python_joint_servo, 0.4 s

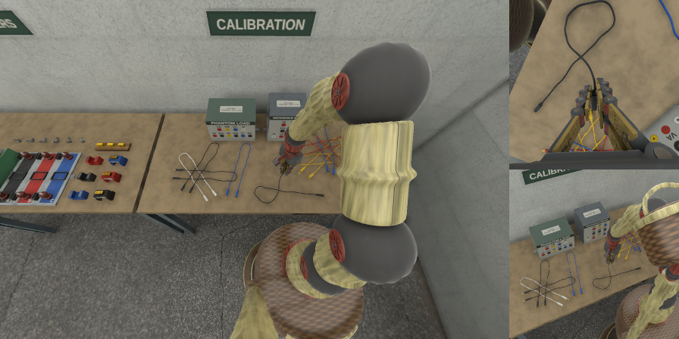R joints 1 7 34 115 -1 24 58, 447 -7 109, 0 -1 -100, 85 53 -1, 9. Torso joints 273. Base. Camera 40 185 925, 47 -5 -88, -10 -100 0
arm.servo_j([0.011, 0.122, 0.593, 2.001, -0.024, 0.423, 1.019])
arm.gripper.move(0.009)
torso.move(0.273)
base.move(0.000, 0.000, 0.000)

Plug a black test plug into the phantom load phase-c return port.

arm.servo_j([-0.130, 0.274, 0.538, 1.799, -0.008, 0.524, 0.707])
arm.gripper.move(0.000)
